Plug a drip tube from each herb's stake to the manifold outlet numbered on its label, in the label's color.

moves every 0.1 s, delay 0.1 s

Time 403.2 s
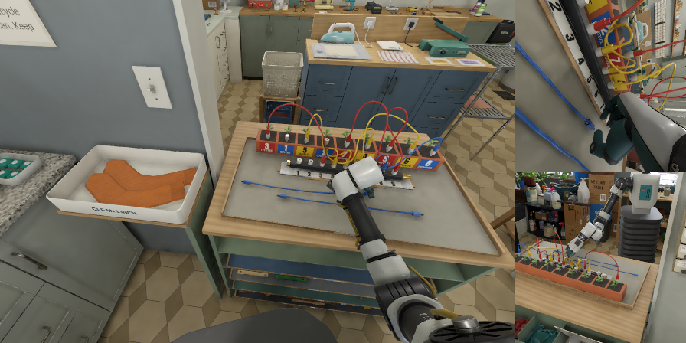C546 R598650372554584489512505599011t517529606i517566608m507544574r490540566l478540559e572623276 E487545

hold
R500499500
R501500501
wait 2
R499499499
R501505498500497500500
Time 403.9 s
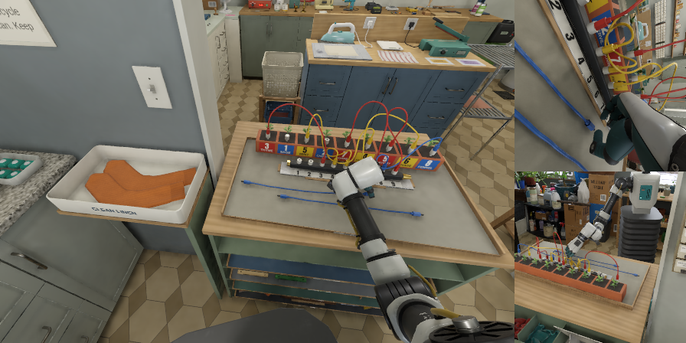C546 R599651373553584489512506599011t517529606i517566608m507544574r490540566l478540559e572623276 E487545

R504511497500493499500
R504512497501493499500
R502510497501496500500
R500508499
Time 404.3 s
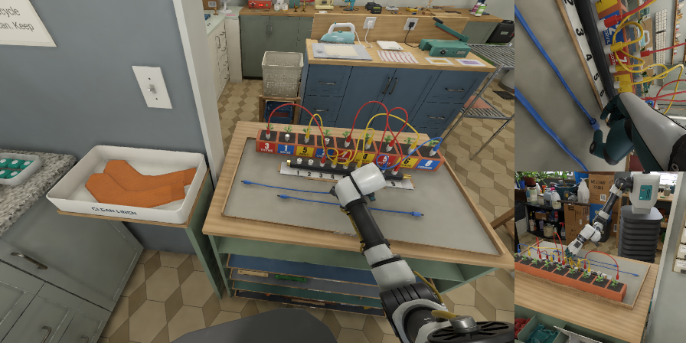C546 R600655372555583493505505600011t517529606i517566608m507544574r490540566l478540559e574623273 E487545

R499505500
R499502499
R499500499
hold
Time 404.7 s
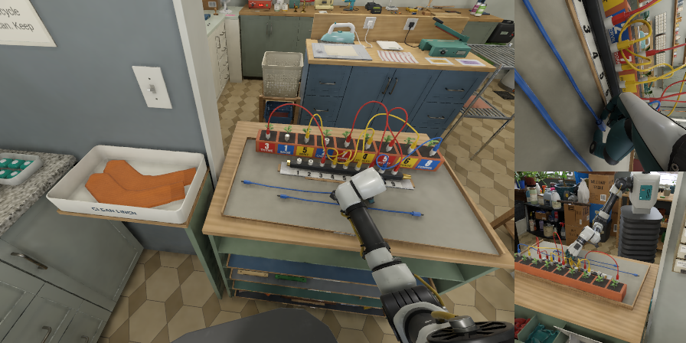C546 R600658372555584494504505600011t517529606i517566608m507544574r490540566l478540559e574624272 E487545

hold
Rt500505500i500495500
hold
Ri501495500
Ri501495500
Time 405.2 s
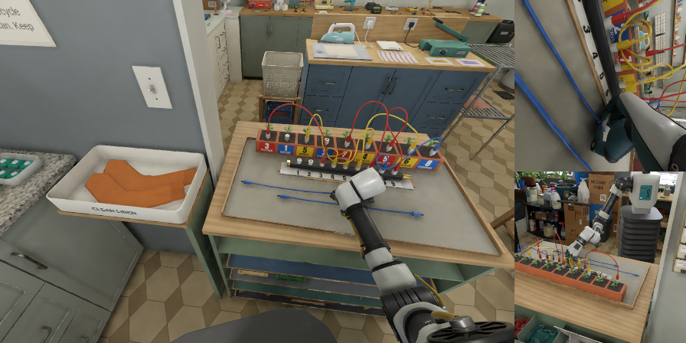C546 R600658373555584494504505600006t517533606i518563608m507544574r490540566l478540559e574624272 E487545

Ri501495500
Rt500497500i500495500
Rt500501499i500496498
Rt501511494i502490493m500500497r500500498l501500498
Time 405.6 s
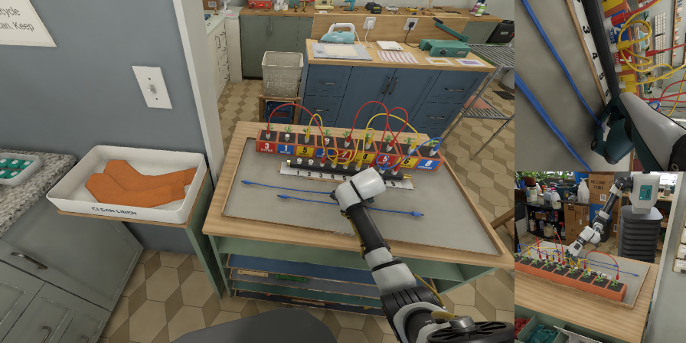C546 R600658373555584494504505600005t517532606i518559608m507544574r490540566l478540559e574624272 E487545

Rt503520489i504484489r500500497
Rt503521488i504482488m500500497l501501497
R499497499t503521488i504481489m500500497r500500497
R499494499m500500497r500500497l500500498
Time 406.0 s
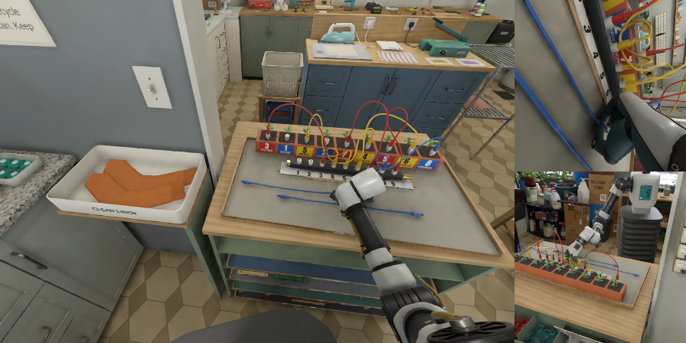C546 R600658372555584494504505600001t518535605i519558606m507544571r490540563l479540557e574624272 E487545

R500490499t502518489i504482489m500500497r500500497l500500498
R500488499t501514492i503486491m500500497r500500497l500500498
R499487500t500510495i502490494m500500497l500501498
R499486500t500508496i502491495m500500497r500501497l500501498
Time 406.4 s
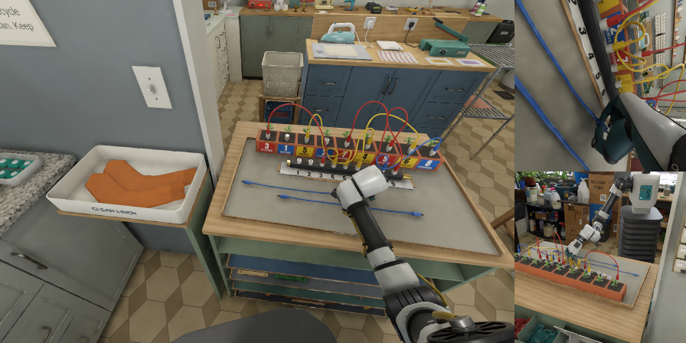C546 R600655372555584494504505600000t518536605i518558607m507544567r490540560l479540554e575623272 E487545

R499486499m500500497l500501498
R499486499l500501498
R499490499m500501498r500501499
hold
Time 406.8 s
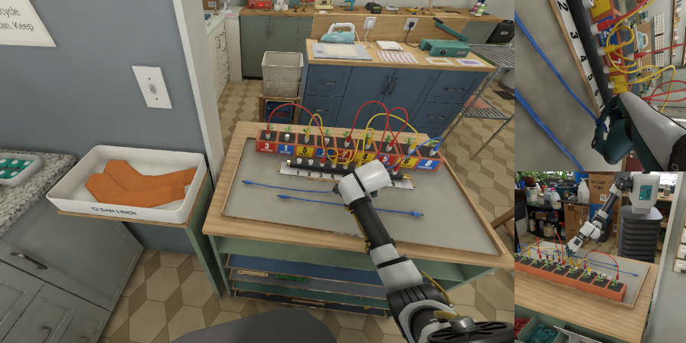C546 R600650372555584494504505600001t518535606i519558607m507544563r490541557l478542551e576622273 E487545

hold
Rr499501499
hold
R496492501502502502500
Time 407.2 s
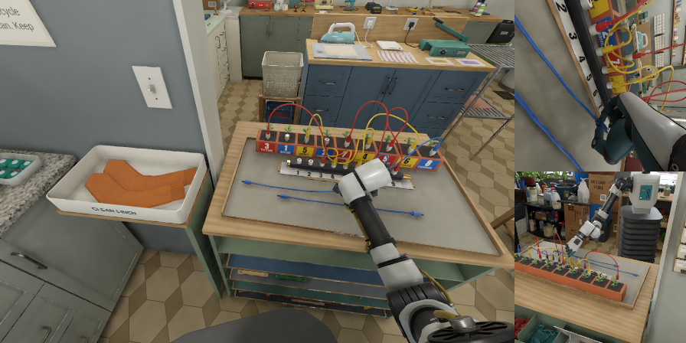C546 R600649372555584494504505600001t518535606i519558607m507545562r490542556l478542551e577622273 E487545

R490480503507506505500
R484475506512510509500
R479478508516513512500
R477484509517515513500
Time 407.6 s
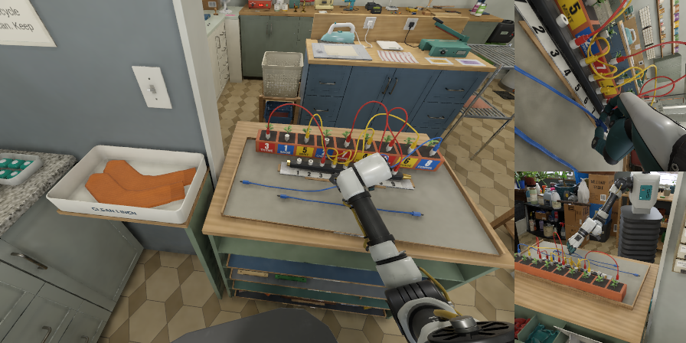C546 R595642374545589500515493599001t518535606i519558607m507545562r490542556l478542551e576622274 E487545

R477487508518516513500
R478489508518516514500
R479491507518516514500
R479491507518516514500
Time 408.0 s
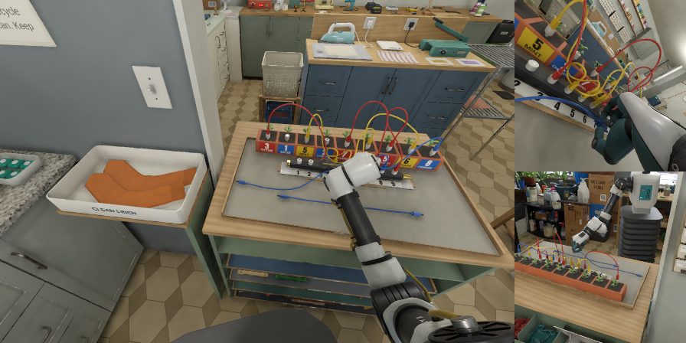C546 R585638379528595516541473587001t518535606i519558607m507545562r490542556l478542551e570624275 E487545

R479492507518516514500
R479494508518516514500
R480495508519516514500
R480496507518516513500
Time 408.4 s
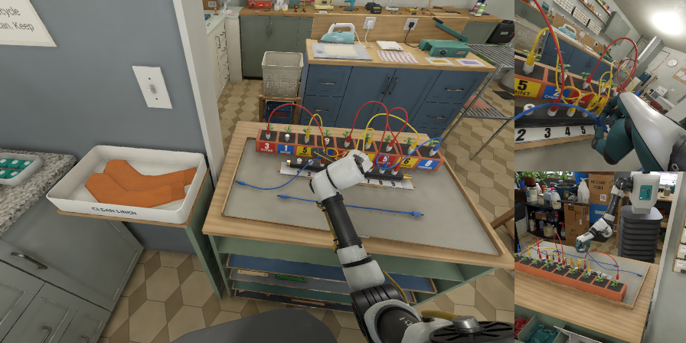C546 R575635383514592536567464565001t518535606i519558607m507545562r490542556l478542551e560628275 E487545

R479497507518516513500
R478499507518515514500
R478499508519515514500
R478500508519516514500
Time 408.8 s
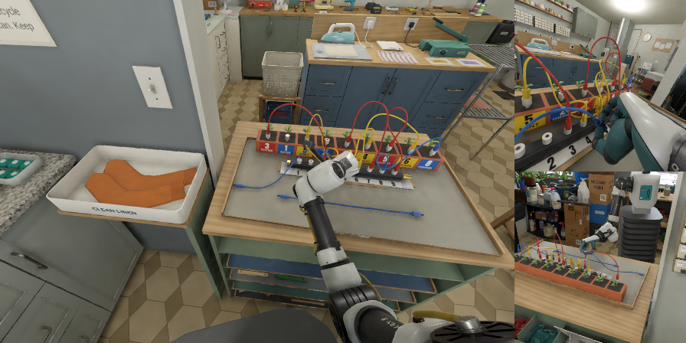C546 R566634388507581558586466537001t518535606i519558607m507545562r490542556l478542551e549630274 E487545

R477501509518516514500
R476502511519516515500
R476503513519516515500
R479505517518515514500
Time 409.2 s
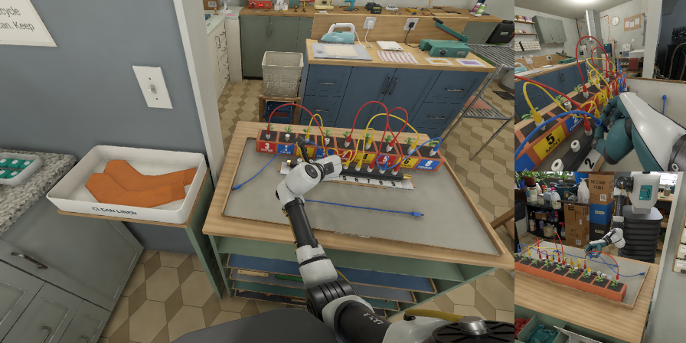C546 R556635393508564577598480506001t518535606i519558607m507545562r490542556l478542551e537629277 E487545

R485506522517515513500
R492507524514512510500
R498507522507506506500
R502506519t501509495r500501500
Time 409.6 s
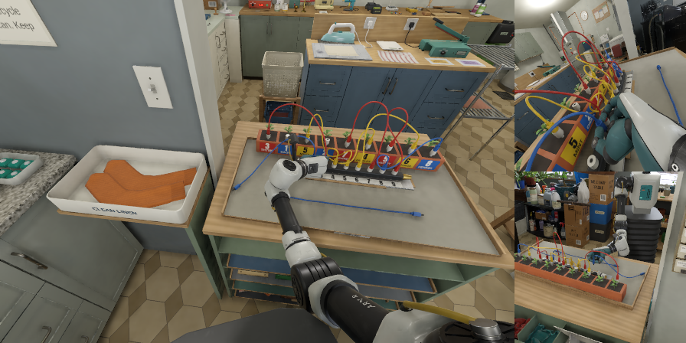C546 R551638402514549586599496486001t518535606i519558607m507545562r490542556l478542551e530623287 E487545

R503504514t502511494i502489494
R501502508t501509495i501491495
hold
hold
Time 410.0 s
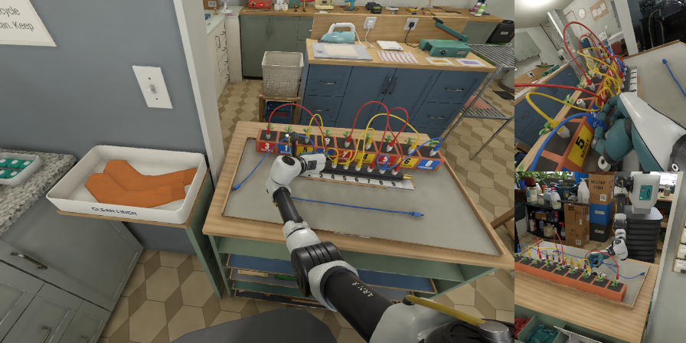C546 R552640409515548587599498484001t518535606i519558607m507545562r490543556l478542551e530619293 E487545

hold
R500498499
hold
R500498499501500500500
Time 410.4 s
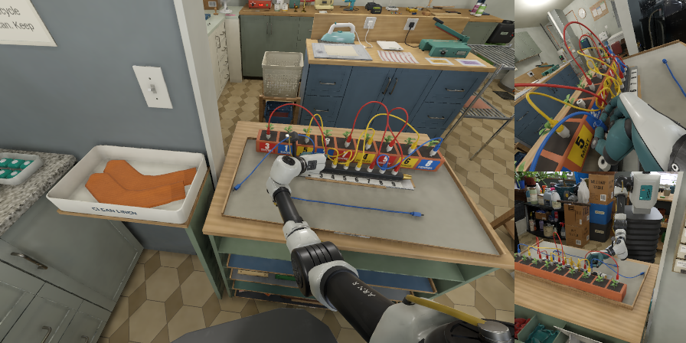C546 R552640409514548587599498484002t518535606i518558607m507545562r490543556l478542551e530619293 E487545

hold
hold
hold
hold
